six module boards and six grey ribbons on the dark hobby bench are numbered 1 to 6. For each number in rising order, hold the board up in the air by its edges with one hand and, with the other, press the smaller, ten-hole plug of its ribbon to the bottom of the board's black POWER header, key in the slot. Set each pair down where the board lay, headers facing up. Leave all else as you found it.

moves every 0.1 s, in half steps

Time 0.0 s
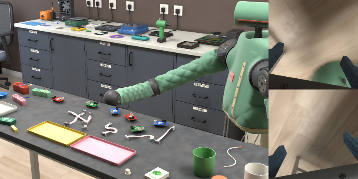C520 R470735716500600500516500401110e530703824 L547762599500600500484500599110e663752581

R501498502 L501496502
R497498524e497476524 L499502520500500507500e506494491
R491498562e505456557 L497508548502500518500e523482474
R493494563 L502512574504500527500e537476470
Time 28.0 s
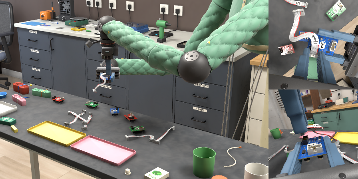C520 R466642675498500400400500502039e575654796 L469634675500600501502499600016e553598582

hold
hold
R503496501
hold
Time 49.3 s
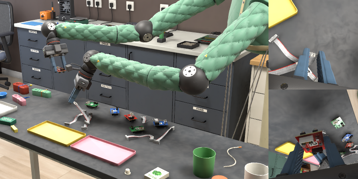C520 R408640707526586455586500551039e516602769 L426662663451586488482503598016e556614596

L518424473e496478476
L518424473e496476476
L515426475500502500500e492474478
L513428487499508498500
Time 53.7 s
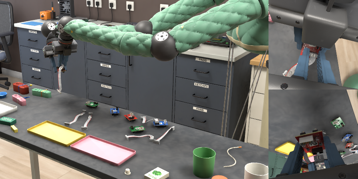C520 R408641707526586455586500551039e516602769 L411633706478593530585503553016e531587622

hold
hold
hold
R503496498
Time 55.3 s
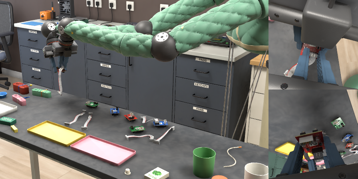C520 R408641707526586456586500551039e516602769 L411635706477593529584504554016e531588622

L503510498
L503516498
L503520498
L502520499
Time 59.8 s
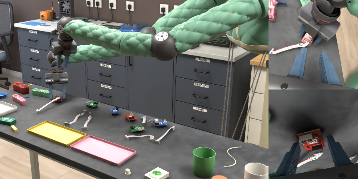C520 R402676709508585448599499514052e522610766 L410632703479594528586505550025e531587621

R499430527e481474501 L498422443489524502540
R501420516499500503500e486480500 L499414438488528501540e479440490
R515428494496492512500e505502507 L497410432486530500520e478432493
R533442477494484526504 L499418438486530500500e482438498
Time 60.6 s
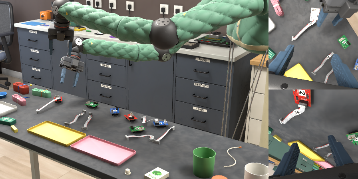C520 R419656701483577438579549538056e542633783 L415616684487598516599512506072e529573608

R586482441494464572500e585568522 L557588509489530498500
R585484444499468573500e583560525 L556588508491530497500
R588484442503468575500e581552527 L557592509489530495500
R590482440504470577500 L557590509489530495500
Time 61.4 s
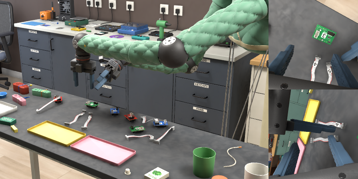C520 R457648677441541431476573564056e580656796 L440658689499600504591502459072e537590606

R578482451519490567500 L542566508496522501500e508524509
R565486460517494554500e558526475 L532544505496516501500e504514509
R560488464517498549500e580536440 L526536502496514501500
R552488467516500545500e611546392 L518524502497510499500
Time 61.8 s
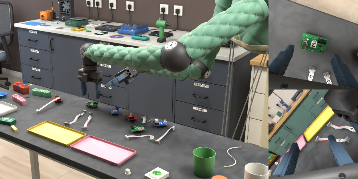C520 R471645668430523433448547571056e597663790 L446668690499600500585501447072e540594605

R550488470517502539500e626542362 L510508500
R545488474518504536500e615524370
R545490474518504536500e601512389 L502496499
R548490474517504539500e590504412
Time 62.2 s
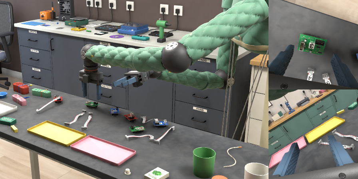C520 R481643662424511437439521577056e624670764 L447669690500600500584501446072e540595605

R556486471519506545500e580498433
R549486476517506539500e555496460
R525492487509502520500e519498485
Re495500496
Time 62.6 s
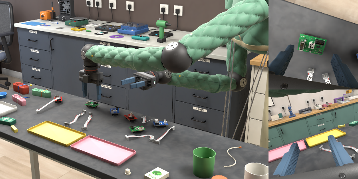C520 R488641658421500439439499579056e638669754 L447669690500600500584501446072e540595606

hold
hold
hold
R504496502
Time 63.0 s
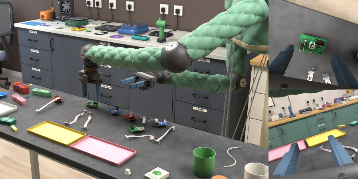C520 R488641658421500439439500579056e638669754 L447669690500600500584500446072e540595606

L502496506
hold
hold
hold
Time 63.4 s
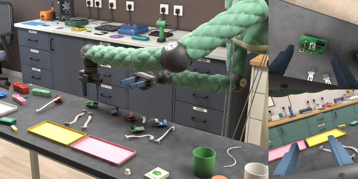C520 R488641658421500439439500579056e638669754 L447669690500600500584500446072e540595606

L502516503
L501538504
L501546504
L501540504499500498500
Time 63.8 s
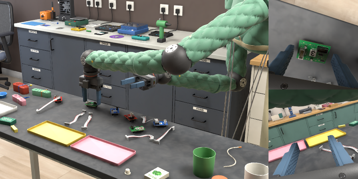C520 R488641658421500439439500579056e638669754 L447677691500600500584500446072e540598609

L502524503
L501504502500502500460
L501496502501502502460
L501496502501500502460
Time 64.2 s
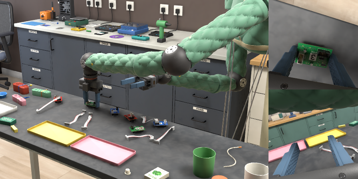C520 R488641658421500439439500579056e638669754 L446679691500600500584500446059e540599610

L501498502500498500490
L501492502500500500490
L502472503498500501490
L504448499498498501500
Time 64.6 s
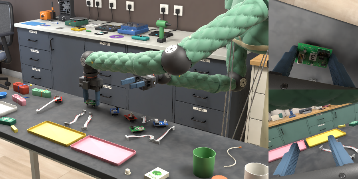C520 R488641658421500439439500579056e638669754 L446677691500600500584500446059e540599610

L512428492500490500500
L523418484502478499500e499476467
L538412474501464497500
L548408467499454498500
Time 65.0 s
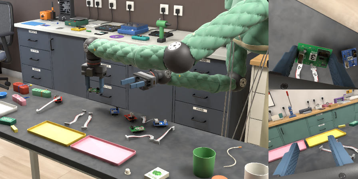C520 R488641658421500439439500579056e638669754 L452658687500600500594500465059e541594600

L553410464500450500500
L553410464502448499500
L553410464501446497500
L553416464499448498500
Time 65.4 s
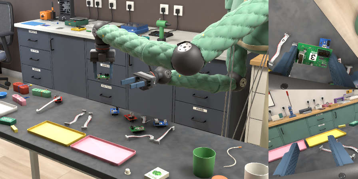C520 R488641658421500439439500579056e638669754 L464638678499600501600501504059e547591586

R501496504 L560436456499448498500
L573460447501446497500e544504441
L583484441501446497500
R503498501 L585498439499448498500
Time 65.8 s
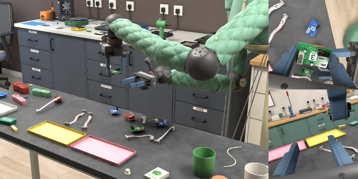C520 R488641658421500439439500579056e638669755 L480631666499600501590500543059e558592572

L574510449499456498500
L556518461501468497500
L531530481501482497500
R499498506 L511536495
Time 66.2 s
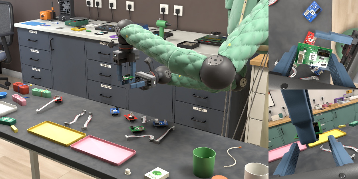C520 R488641658421500439439500579056e638669755 L489636659501600501579499561059e569597563

L501532502
L501526502
L504516502
L504506502
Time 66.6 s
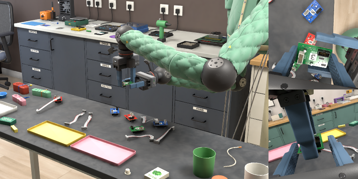C520 R488641658421500439439500579056e638669755 L489642658501600501579499561059e570599563

R503496501
hold
hold
hold
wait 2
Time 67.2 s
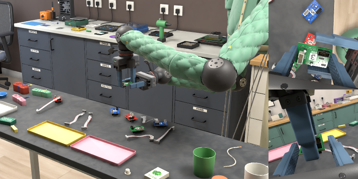C520 R488641658421500439439500579056e638669755 L489642659501600501579499561059e570599563

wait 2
R502496503500500500460
R502498503500500500460
R501498502500500500460
R501498502500500500460
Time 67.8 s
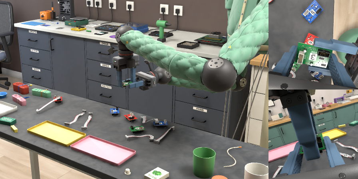C520 R488641658421501439439500579040e638669755 L489642659500600501579499561059e570599563

R501496504500500500461 L502498503
hold
L503498501498500501513
L503498501
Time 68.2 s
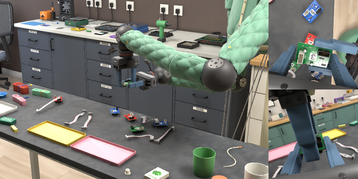C520 R488641658421500439439500579039e638669755 L489642659500600501579499561065e570599563

hold
hold
L502484503
L504462502
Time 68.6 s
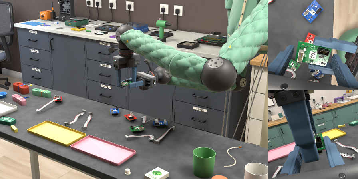C520 R488641658421501439439500579039e638669755 L489640659500600500579500561072e570599563

L518452490500498500460
L544462472500496500460
L570474457497492499460
R503496501 L585484447497490499471
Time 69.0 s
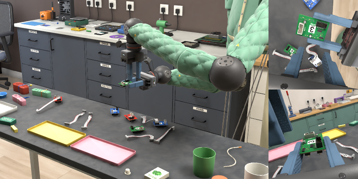C520 R488641658421501439439500579039e638669755 L500633651500600499577501564032e576596556

L588498444497490499500
L585510447497490499500
L576534452497490499500
L565562457497488499500e569502460
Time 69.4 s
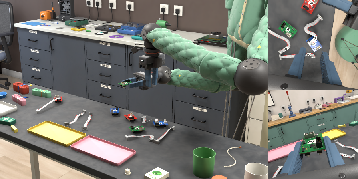C520 R488641658421501439439500579039e638669755 L518638640500600498571502570029e593595544

L560580464499488498500
L557582466497490499500
L557582466497490499500
R502498503 L557582463497490499500
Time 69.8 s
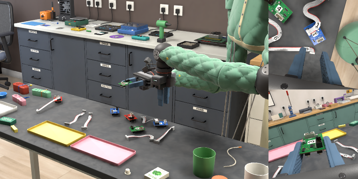C520 R488641658421501439439500579039e638670755 L530657631500600496565503576029e607597537

L554576465497490499500
L547566473497492499500
L530542484498496501500
L515518494
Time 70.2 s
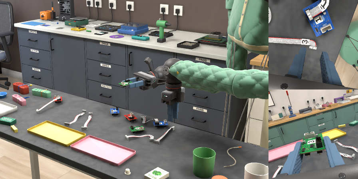C520 R488641658421501439439500579039e638670755 L539670626501600495562504579029e618598534

hold
hold
hold
L503514498500498500494
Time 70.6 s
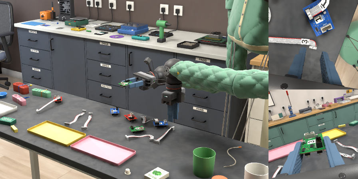C520 R488642658421501439439500579039e638670755 L538670626500600495562504579029e619598534

L507532495
L508540494502500499500
L507536495502500499500
L503520498
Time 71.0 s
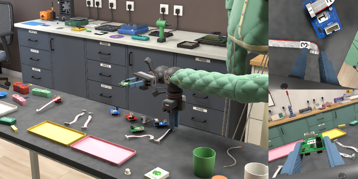C520 R488641658421501439439500579039e638670755 L540679624502600496561503579023e621600535

hold
hold
L502496503500500500477
hold
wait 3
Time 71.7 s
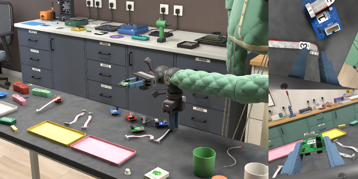C520 R488641658421501439439500579039e638670755 L540679624501600496561503579023e621600535

hold
hold
hold
L500494500
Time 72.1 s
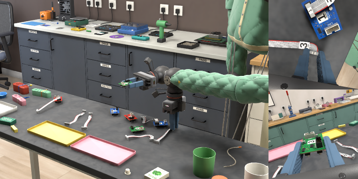C520 R488641658421501439439500579039e638670755 L540679624502600496561503579016e621600535

L497474492
L491452484
L489434476
L487426475e496458481
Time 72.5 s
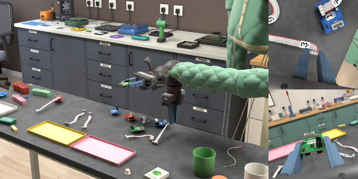C520 R488641658421501439439500579039e638670755 L537668620501600496561503579016e621595532

L486424473
L486422473
L485420471
L486422473
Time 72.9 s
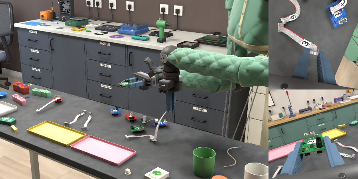C520 R488641658421501439439500579039e638670755 L534652613501600496561503579016e622586528

L486422476
L481424479
L465440505500504500500
L446456535500508500500
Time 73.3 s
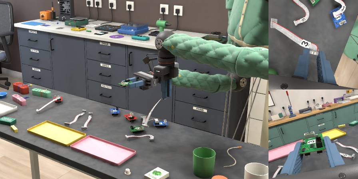C520 R488641658421501439439500579039e638670755 L527637612501600496563502578016e619581527

L430470558500510500500
L422476570503512501500
L421478576503512501500e403524552
L423478575501512502500
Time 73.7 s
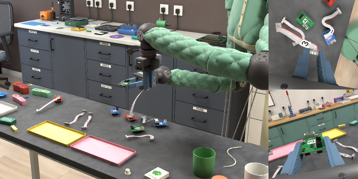C520 R488642658421501439439500579039e638670755 L510633626501600498569501572016e599587536

L421478576501512502500
L423478575503510501500
L424478577503512501500
R501496502 L426480573501512502500
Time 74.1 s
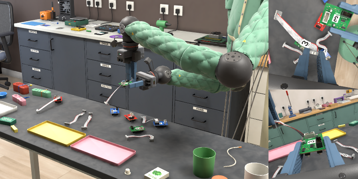C520 R488641658421501439439500579039e638670755 L492629643502600499575499566016e579591550

L433482573502510503500
L454488568501508502500
L493498563501506502500
L526508555
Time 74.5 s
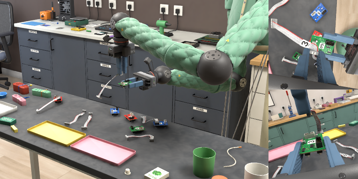C520 R488641658421501439439500579039e638669754 L486628657501600500579499562016e566592562

L539514543
L534516532
L520514518
L507512507
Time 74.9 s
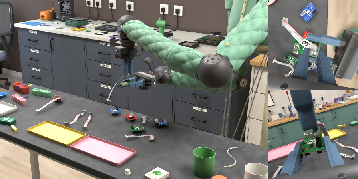C520 R488641658421501439439500579039e638669754 L491632662500600500579500562016e567596564

L502512503
L501510502
L501504502
L501500502
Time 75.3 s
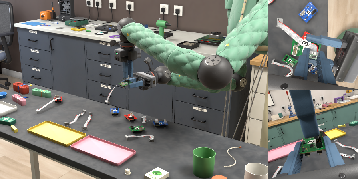C520 R488641658421501439439500579039e638669754 L491634662501600500579499562016e568597564

hold
hold
hold
hold
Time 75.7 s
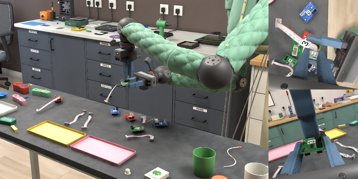C520 R488641658421501439439500579039e638669754 L491634662501600500579499562016e568597564

hold
hold
hold
L502498503
hold
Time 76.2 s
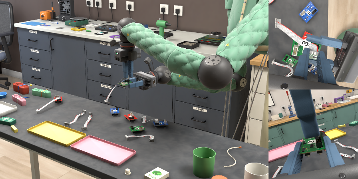C520 R488641658421501439439500579039e638669754 L491634662501600500579499562016e568597564

hold
hold
hold
hold
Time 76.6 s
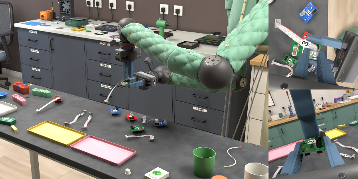C520 R488641658421501439439500579039e638669754 L491634662501600500579499562016e568597565

hold
hold
hold
L499498503499500503500
hold
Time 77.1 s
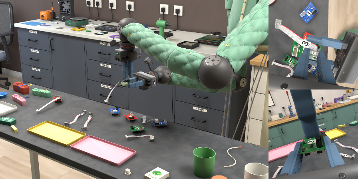C520 R488641658421501439439500579039e638669754 L491634662499600500579500562016e568597564

L502500503499500503500
L502502503
L502504503
L501504502
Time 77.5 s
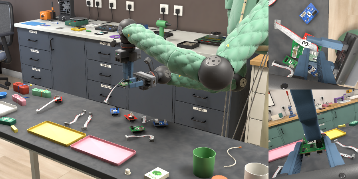C520 R488641658421501439439500579039e638669754 L491635662499600500579501562016e568598564

L501508502
L501512502
L502516503
L504520502
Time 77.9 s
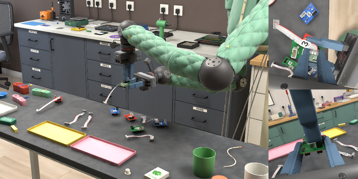C520 R488642658421502439439500579039e638669754 L491637662499600500579501562016e568598565

L504522502
L503522501
hold
hold
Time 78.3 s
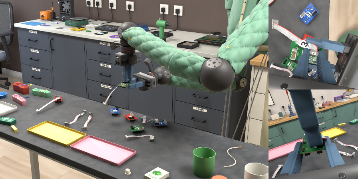C520 R488643658421502439439500579039e638669754 L491639662498600501579501562016e569599565

L504504502
L504496502
L504492502
L504488502e491490501
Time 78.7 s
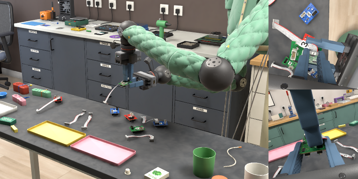C520 R488641658421501439439500579039e638669754 L491637662498600500579501562016e569599565

hold
L501494502
L501494502
hold
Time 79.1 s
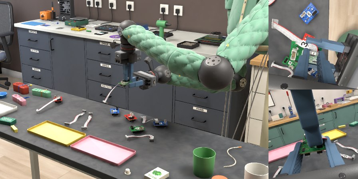C520 R488641658421500439439500579039e638670754 L491637662499600500579501562016e568597564

L502494503498500501510
L502494503498500501509
hold
hold
